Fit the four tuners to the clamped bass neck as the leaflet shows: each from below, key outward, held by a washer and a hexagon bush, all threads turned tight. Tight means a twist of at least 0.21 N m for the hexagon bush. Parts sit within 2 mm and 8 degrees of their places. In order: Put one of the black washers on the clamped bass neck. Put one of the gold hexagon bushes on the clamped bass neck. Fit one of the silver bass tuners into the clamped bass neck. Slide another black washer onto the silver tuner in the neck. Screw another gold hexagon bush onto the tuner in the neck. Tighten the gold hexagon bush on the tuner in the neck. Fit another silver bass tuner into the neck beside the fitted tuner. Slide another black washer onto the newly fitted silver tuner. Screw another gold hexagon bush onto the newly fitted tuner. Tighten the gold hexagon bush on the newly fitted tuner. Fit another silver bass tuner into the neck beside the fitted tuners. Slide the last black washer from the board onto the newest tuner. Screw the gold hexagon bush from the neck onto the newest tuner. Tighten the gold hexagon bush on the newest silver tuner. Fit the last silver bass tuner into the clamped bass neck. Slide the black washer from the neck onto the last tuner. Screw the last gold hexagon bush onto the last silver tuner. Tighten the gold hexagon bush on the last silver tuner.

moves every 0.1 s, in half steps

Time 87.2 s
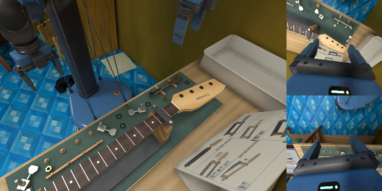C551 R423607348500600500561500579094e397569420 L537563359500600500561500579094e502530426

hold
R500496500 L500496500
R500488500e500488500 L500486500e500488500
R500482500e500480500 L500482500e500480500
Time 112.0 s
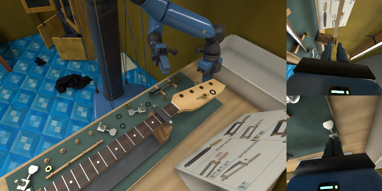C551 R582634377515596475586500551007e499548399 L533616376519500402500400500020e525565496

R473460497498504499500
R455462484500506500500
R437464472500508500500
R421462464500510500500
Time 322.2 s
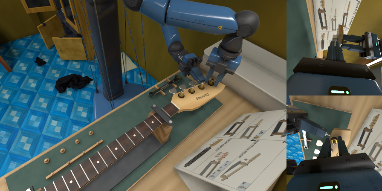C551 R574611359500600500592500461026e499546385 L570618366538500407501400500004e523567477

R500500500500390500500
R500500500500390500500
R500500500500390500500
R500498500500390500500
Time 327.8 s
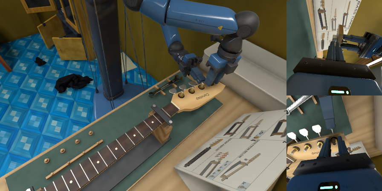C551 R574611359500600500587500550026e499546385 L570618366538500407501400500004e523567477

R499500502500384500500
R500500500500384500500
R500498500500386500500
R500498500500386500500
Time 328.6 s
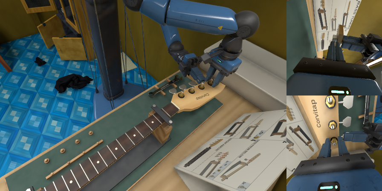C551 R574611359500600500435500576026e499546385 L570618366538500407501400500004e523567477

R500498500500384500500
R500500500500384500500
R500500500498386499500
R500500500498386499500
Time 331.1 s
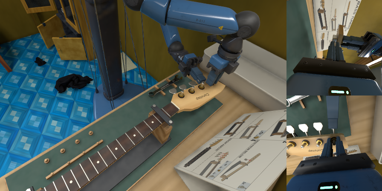C551 R574612359499600500584500554016e499545385 L570618366538500407501400500004e524567477

R500500500498614499500
R500500500500614500500
R500500500500614500500
R500500500498616499500
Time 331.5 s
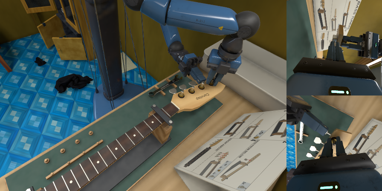C551 R574612359500600501592501461016e499545385 L570618366538500407501400500004e524567477

R500500500498616499500
R500500500500616500500
R500500500500614500500
R500500500498614499500
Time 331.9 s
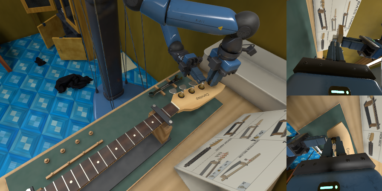C551 R574612359500600501529500404016e499546385 L570618366538500407501400500004e524567477

R500500500500606500510
R500500500500566500500
R500500500500524500500
hold
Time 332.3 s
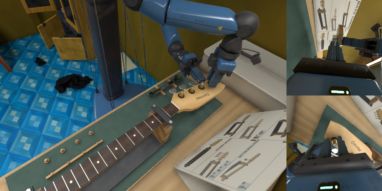C551 R574612359500600501489501401026e499546385 L570618366538500407501400500004e523567477

R500500500500492500500
R500498500498450499500
R500498500498408499500
R499500502500390500500
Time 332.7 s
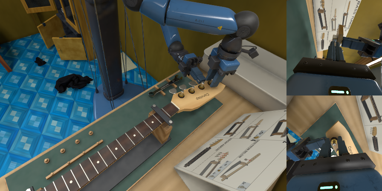C551 R574612359500600500535500406026e499546385 L570618366538500407501400500004e524567477

R499500502500386500500
R500498500500384500500
R498498499500384500500
R500500500500386500500
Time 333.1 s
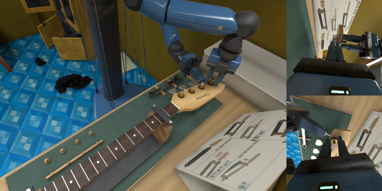C551 R574612359500600500594500466026e499546385 L570618366538500407501400500004e524567477

R500500500500386500500
R500498500500384500500
R500500500500384500500
R500500500498386499500
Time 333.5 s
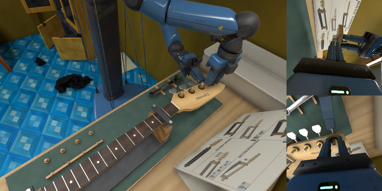C551 R574612359500600500591500541026e499546385 L570618366538500407501400500004e524567477

R499500502498386499500
R499500502500386500500
R500498500500384500500
R498498499500384500500
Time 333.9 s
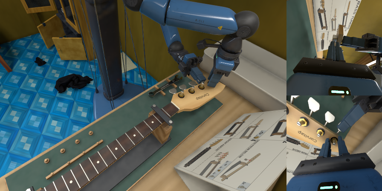C551 R574612359500600500517500599026e499546385 L570618366538500407501400500004e523567477

R498500499499386502500
R500500500500386500500
R502498501500386500500
R500500500500384500500
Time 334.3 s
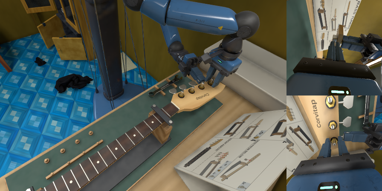C551 R574612359500600500435500576026e499546385 L570618366538500407501400500004e524567477

R499500502500384500500
R499500502498386499500
R500498500498386499500
R500498500500386500500
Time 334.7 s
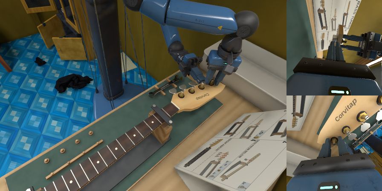C551 R574612359500600500400500500026e499546385 L570618366538500407501400500004e524567477

R500500500500392500474
R500500500500432500500
hold
hold
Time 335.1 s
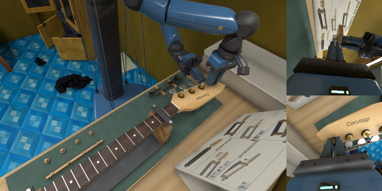C551 R574612359500600500408500460016e499546385 L570618366538500407501400500004e524567477

R500500500500500500500
hold
R500500500500508500500
R500500500500548500500
R500500500500590500500
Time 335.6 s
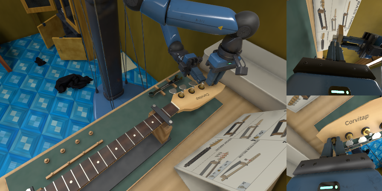C551 R574612359500600500403500474016e499546385 L570618366538500407501400500004e523567477

R500500500500608500500
R500500500500610500500
R500500500500612500500
R500500500500612500500
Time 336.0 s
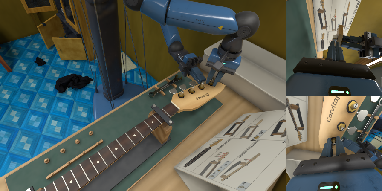C551 R574612359500600500416500554016e499546385 L570618366538500407501400500004e524567477

R500500500500612500500
R500500500500612500500
R500500500500612500500
R500500500500612500500
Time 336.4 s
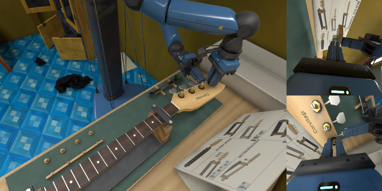C551 R574612359499600500475500597016e499545385 L570618366538500407501400500004e524567477

R500500500500612500500
R500500500500612500500
R500500500498612499500
R500500500498612499500
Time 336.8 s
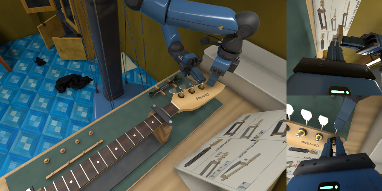C551 R574612359500600500564500577016e499546385 L570618366538500407500400500004e524567477

R500500500500614500500
R500500500500614500500
R500500500500612500500
R500500500500612500500
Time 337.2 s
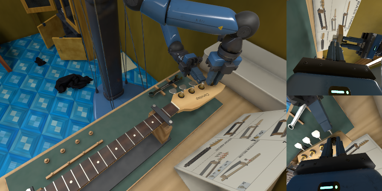C551 R574612359500600500600500502016e499545385 L570618366538500407501400500004e524567477

R500500500500614500500
R500500500500616500500
R500500500500614500500
R500500500500606500500
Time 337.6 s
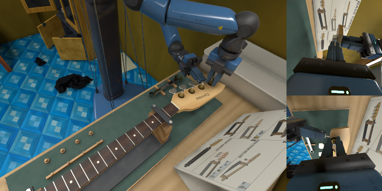C551 R574612359500600500575500434016e499546385 L570618366538500407501400500004e524567477

R500500500500568500500
R500500500500528500500
hold
hold
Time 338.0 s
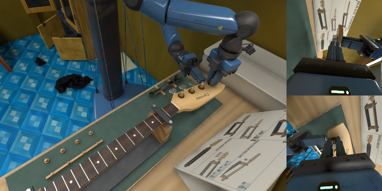C551 R574612359500600500544500410016e499546385 L570618366538500407501400500004e523567477

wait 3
R499502497
hold
hold
R501502498500502500514 L500500500500500500520
hold
hold
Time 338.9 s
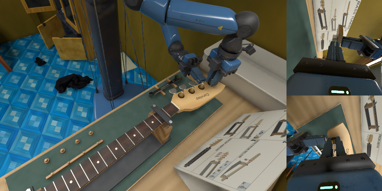C551 R574612359500600500544500410016e499545385 L570618366538500407501400500004e524567477

hold
hold
hold
R497488501 L496498509
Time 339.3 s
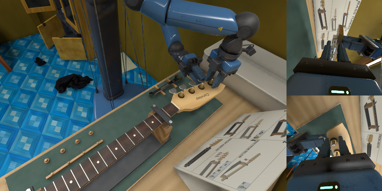C551 R574612358500600500543500410030e499545385 L570618366538500407501400500024e523567477

R497466501 L489498524
R497450501 L481500543500500500540
R497444501 L476500556500500500540
R488454499500500500540 L475500563500500500540
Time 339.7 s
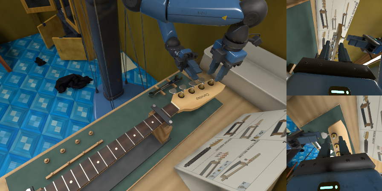C551 R574601358500600500543500410030e498546385 L566618376538501407501400500037e520566485

R473470497500500500540 L473498561498500499540
R450484493500500500540 L477498552498500499540
R427488487500500500540 L484500538500500500536
R412490484500500500540 L491500520
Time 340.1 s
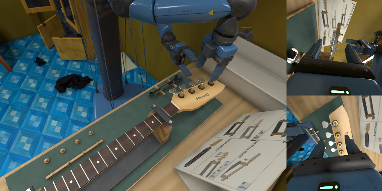C551 R564598357501600500543500410066e490552386 L562618386538500407501400500075e515565495

R407492483501500503528 L494500508
R420494487501500503500
R445496489
R470498494
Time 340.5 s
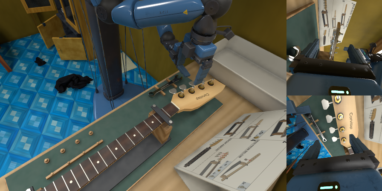C551 R546596354501600500543500410094e477559388 L561618387538500407500400500094e515564495

R489498498
hold
hold
hold
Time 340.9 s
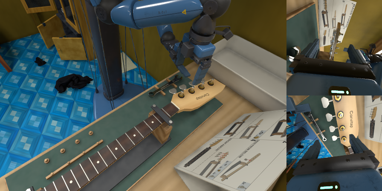C551 R546596354500600500543500410094e476559388 L562618387538500407501400500094e515564495

hold
hold
hold
hold
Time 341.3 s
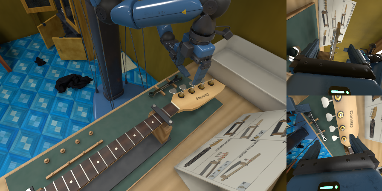C551 R545596354500600500543500410094e477559388 L562618387538500407500400500094e515564495

hold
hold
hold
hold
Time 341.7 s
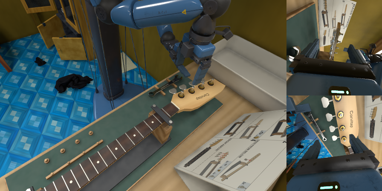C551 R545596354500600500543500410094e477559388 L562618387538500407501400500094e515564495

done
